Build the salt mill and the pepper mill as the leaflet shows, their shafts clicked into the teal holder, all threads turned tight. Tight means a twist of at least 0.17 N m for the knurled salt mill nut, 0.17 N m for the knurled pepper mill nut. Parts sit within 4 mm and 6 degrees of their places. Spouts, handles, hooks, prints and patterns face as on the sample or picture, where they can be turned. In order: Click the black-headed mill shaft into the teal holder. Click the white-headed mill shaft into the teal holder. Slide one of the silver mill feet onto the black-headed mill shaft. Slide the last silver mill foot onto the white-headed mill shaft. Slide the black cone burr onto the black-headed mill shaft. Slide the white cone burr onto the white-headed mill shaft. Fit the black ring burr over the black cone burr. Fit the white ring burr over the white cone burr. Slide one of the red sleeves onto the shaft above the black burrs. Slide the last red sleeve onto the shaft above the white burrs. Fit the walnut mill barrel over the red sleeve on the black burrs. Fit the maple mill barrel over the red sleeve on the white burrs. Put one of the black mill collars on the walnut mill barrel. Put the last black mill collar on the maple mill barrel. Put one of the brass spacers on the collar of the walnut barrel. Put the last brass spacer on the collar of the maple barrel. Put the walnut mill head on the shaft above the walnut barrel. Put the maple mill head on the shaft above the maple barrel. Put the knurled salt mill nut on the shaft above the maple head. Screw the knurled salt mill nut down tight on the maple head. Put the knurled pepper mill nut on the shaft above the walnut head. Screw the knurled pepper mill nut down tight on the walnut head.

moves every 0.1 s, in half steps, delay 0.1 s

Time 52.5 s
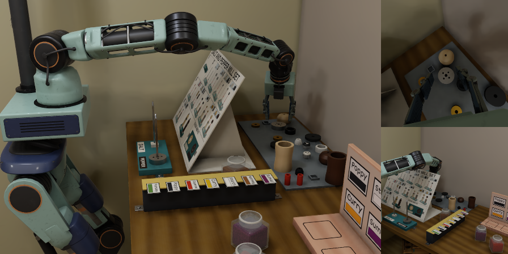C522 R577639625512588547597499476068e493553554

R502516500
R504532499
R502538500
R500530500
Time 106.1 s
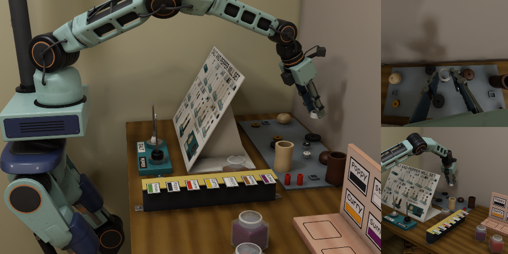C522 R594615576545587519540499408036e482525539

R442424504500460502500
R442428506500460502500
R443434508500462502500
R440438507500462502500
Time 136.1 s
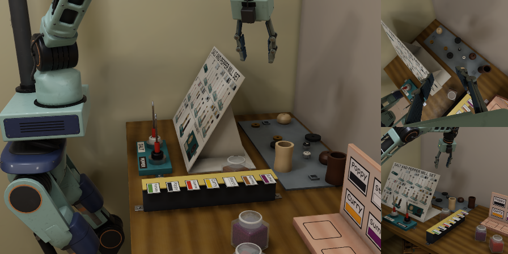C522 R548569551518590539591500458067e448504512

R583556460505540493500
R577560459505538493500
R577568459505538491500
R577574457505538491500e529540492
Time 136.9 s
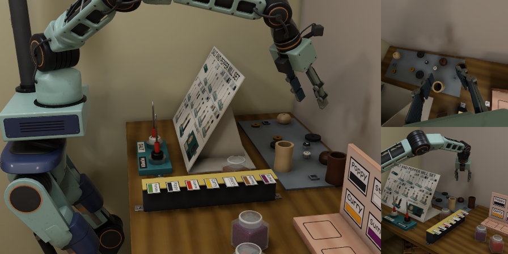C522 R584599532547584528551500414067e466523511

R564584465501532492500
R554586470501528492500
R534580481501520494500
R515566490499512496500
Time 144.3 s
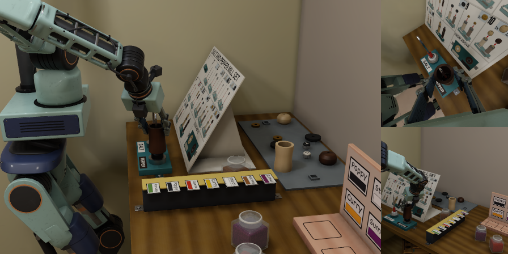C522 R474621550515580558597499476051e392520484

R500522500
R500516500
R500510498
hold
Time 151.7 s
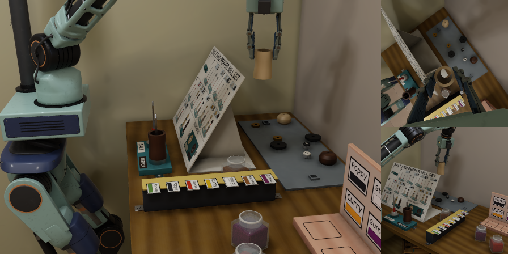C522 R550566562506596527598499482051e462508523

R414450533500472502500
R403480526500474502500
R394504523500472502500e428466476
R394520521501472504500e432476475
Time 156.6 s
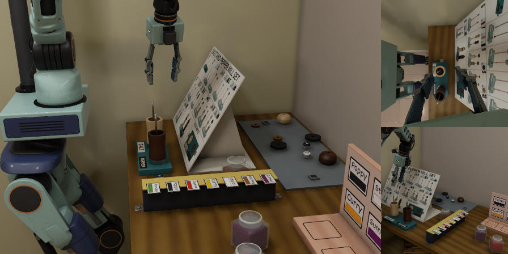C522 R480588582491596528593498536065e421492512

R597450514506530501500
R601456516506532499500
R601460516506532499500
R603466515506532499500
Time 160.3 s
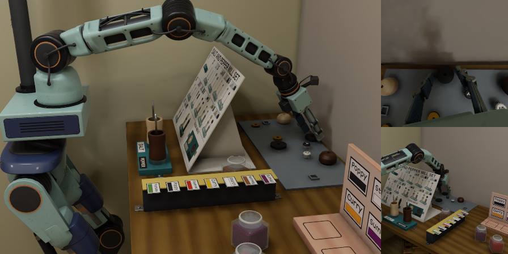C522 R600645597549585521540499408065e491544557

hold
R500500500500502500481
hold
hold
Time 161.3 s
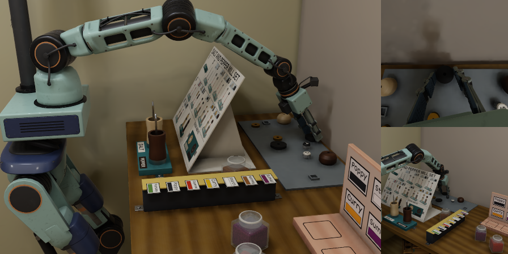C522 R600645597549585520540499408051e491544557

hold
hold
R500474500
R498446500
R494418499500498500500
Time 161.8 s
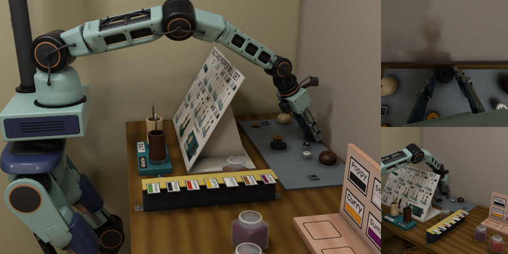C522 R600643597549585521540499408051e491543557

R488406498500494502500e480448473
R477398491500488502500e474440459
R464402485500486502500
R451404481500484500500
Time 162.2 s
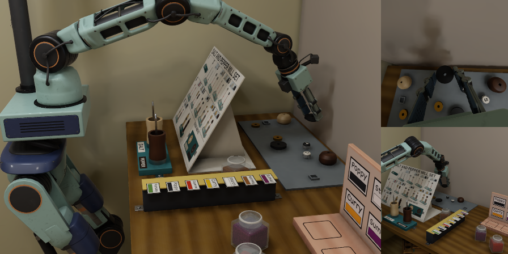C522 R597624596548585522544499410051e487531552

R442410478500484500500
R436416475500484502500
R434420473500484502500
R430422474500482502500
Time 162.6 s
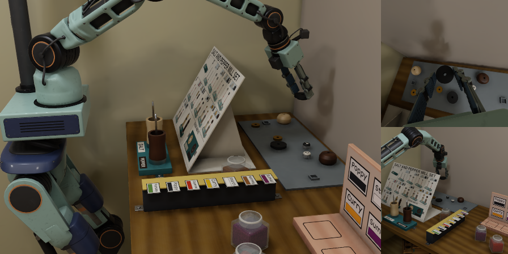C522 R585604591546584528554499416051e476515542

R427424472500482502500
R427430470500482502500
R425430470500480502500e432462449
R421430469500480502500
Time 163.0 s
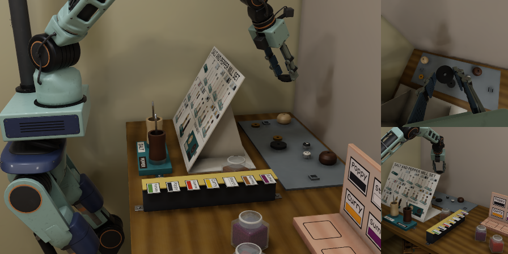C522 R570588585542585533564498423051e462503532

R419434469501480504500
R415440468501480504500
R413448468500480502500
R408460467500480502500e420478465
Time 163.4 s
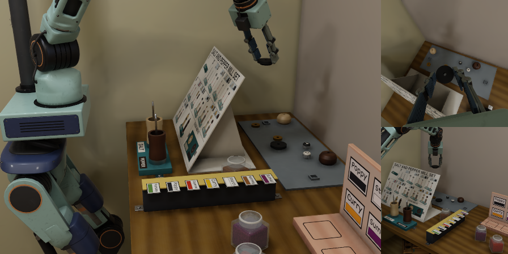C522 R553573578536585538574499433051e446495524

R402474466500480502500
R400496464502480502500
R400512466503482504500
R398524466501482504500
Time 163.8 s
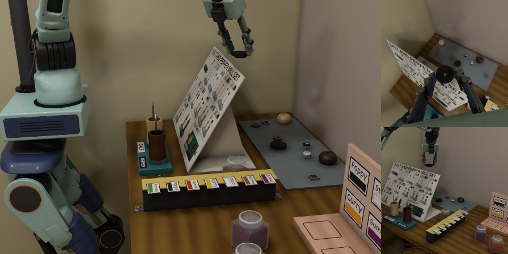C522 R532567571531585543582498443051e428490517

R400530466500480502500
R400534466500480502500
R402536464502482502500
R404540465502484502500
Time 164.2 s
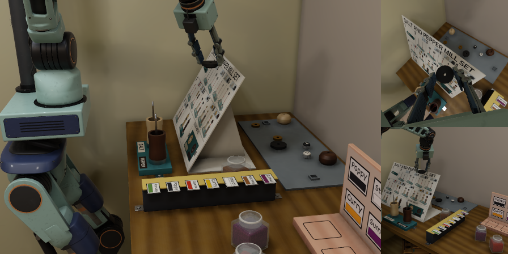C522 R508574563524585547590498456051e407493508

R406542465500484502500
R406544467500484502500
R406548467500484502500
R413552468500486502500
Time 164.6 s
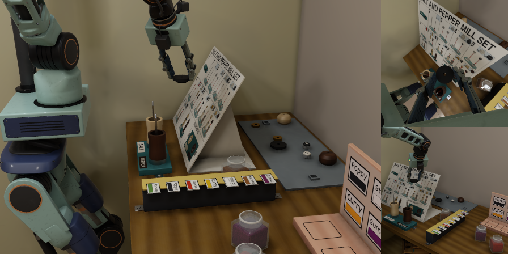C522 R490582557519585550594499466051e395497502

R425558472498488502500
R453560483498490502500
R479554493
R496532499498496502500
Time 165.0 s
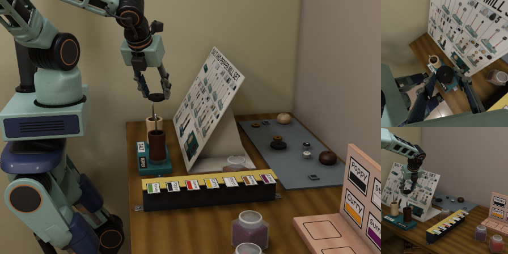C522 R474594551515585551597499474051e384504498

hold
R500500500
hold
R500502498
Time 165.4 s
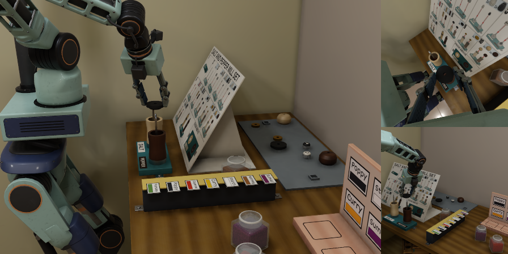C522 R474598551513585551597500476051e386505496

R499506496502500498500
R501514492503500495500
R501526494
R502538498
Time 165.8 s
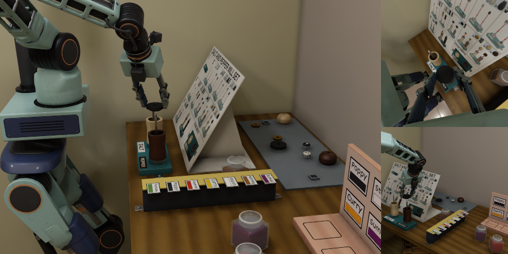C522 R474601550514584552597498476051e386507494

R500548500
R500556498
R500556498
R500550500
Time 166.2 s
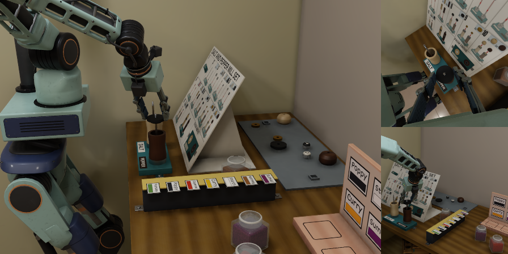C522 R474610550514584553597498476051e390510491

R500538500
R502524498
hold
R500504498
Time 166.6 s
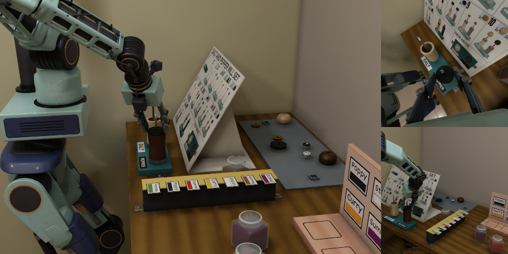C522 R474619550514584553597498476051e394512489

hold
hold
R500504500498502500513
hold
R500504500500500500500
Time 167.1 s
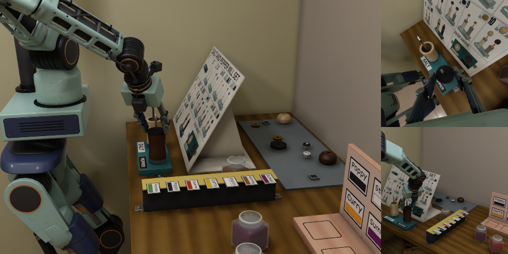C522 R474619550515584552597498475055e394512489

hold
R500498498
hold
R500486500
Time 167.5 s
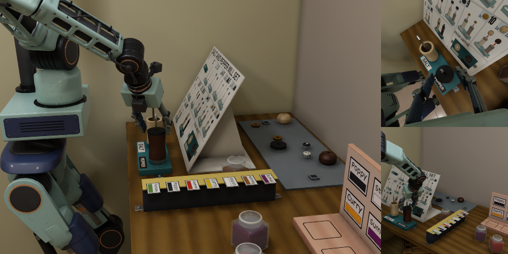C522 R474619550515584552597498476064e394512489

R500462500
R502436502498500500503
R507414503
R523408509498502502500
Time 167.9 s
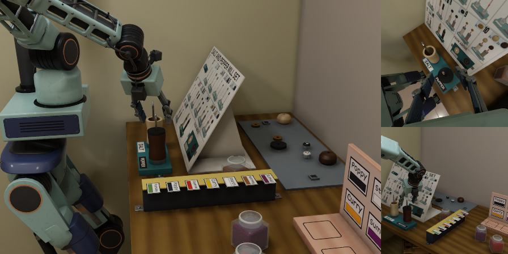C522 R474609550515585551597498476068e390509492

R551416517498504502500
R574428526496504501500
R585434528496504501500
R587438530496504501500
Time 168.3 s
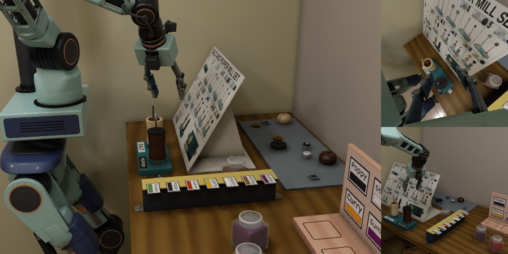C522 R488590554515587548596498473067e398500500

R589442528494506503500
R591446527494506501500
R593446529494506501500
R593448529494506501500
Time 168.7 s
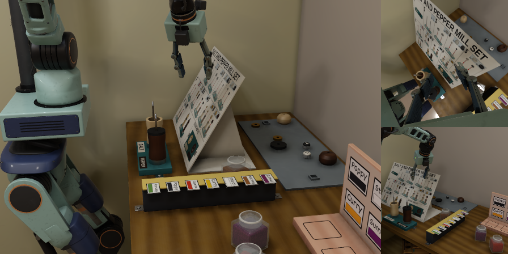C522 R508578560515589543595499469067e415494507

R593452529492506501500
R597456530492506501500
R599462530492506501500
R601476530494506501500
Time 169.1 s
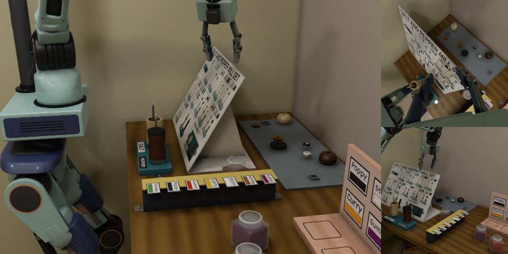C522 R526569566514591538594500466067e430493514

R599496530494506499500
R595524529492508499500
R585552528492508501500
R572572526492506501500e578550523
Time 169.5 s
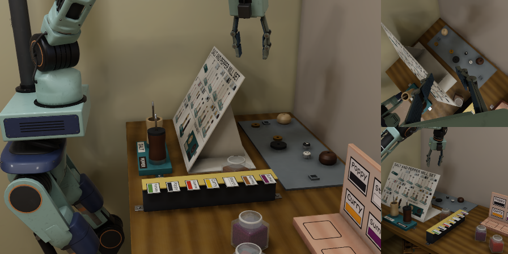C522 R547571572514594532592500462067e451499522

R560586524494506501500
R551594521494506501500
R545598520492506501500
R541602520492506501500
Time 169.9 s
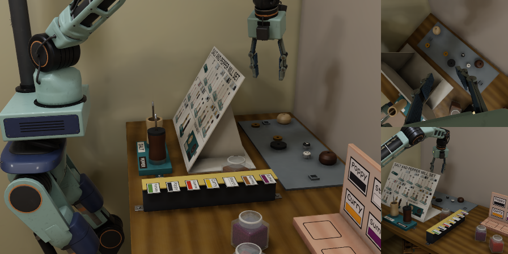C522 R559590577512596527591500458067e467510527

R537604519494506501500
R532604514494506501500
R526604512494506501500
R522608511496504501500e536560515
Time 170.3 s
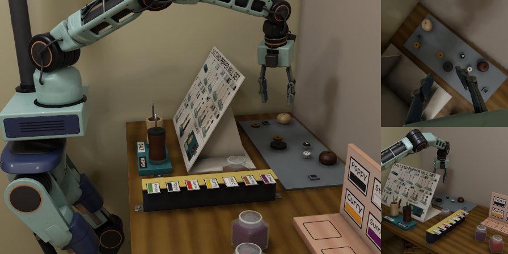C522 R567612581511597521589500454067e478521534

R517606506496504501500e532560512
R508594503496504501500e524548511
R504576501
R500548500498502500500
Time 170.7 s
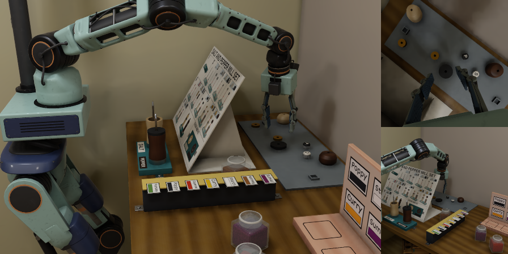C522 R570635582510598518588500452067e486536538

R500522498
hold
hold
hold
R500516500
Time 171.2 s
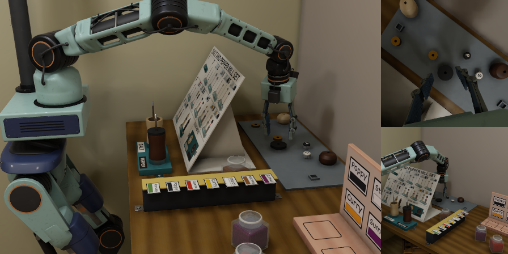C522 R570638582510598518587500451067e486537538

R500532500
R500536500
R500526500
R500516500
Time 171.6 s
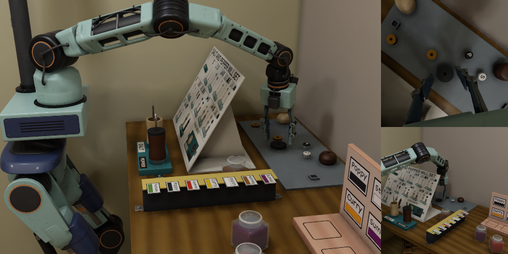C522 R570643582510598518587500451067e487540539

hold
hold
R500498500500500500478
hold
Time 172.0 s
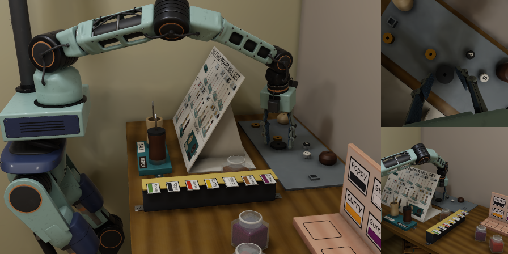C522 R570645582510598518587500451067e488541539

hold
hold
hold
hold
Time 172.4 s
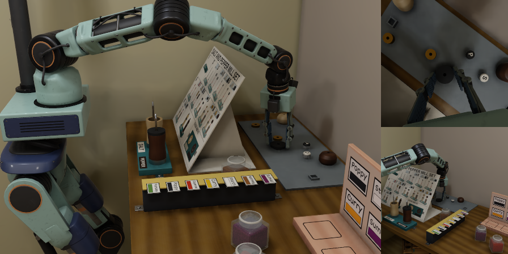C522 R570645582510598518587500451051e488541539

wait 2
R500476500
R498448500500498500500
R494420501500494500500
R488406502500490500500
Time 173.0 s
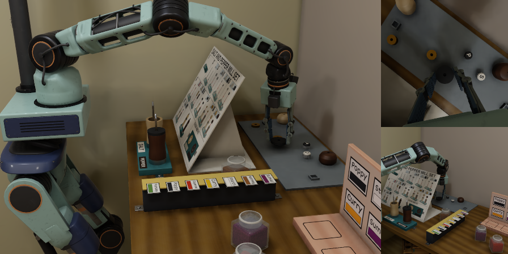C522 R570640582510598518588499452051e487538539

R478398501500486500500e474448486
R470398504500484502500e471450484
R466398505500482502500e470450488
R466398505500480502500
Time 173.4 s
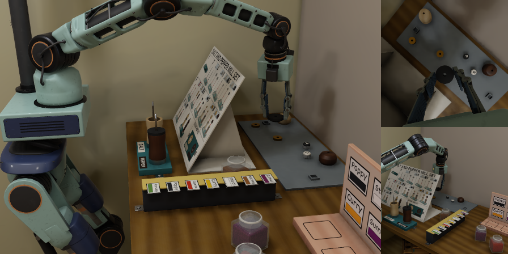C522 R565618582509598518592499460051e481526536

R464400505500478502500
R464400505500478502500
R460400506500476500500
R456402506500476500500
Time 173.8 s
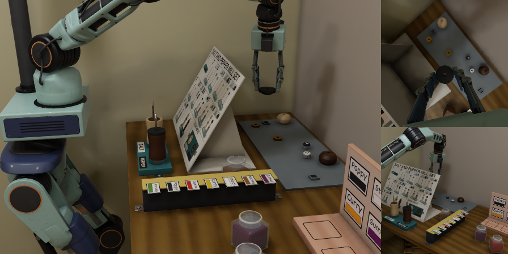C522 R558596583506598520597499475051e474515535

R450406505500476502500
R444412502500476502500e464464491
R429424500500476502500e453460484
R415440500500476502500e443456480
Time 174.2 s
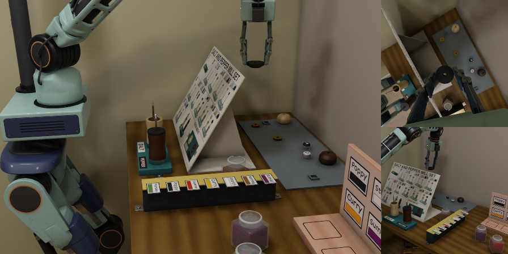C522 R548575584503598520600499493051e465506534

R405470500498476502500e434456475
R396498497498476502500
R394516493500476502500
R394524493501476504500
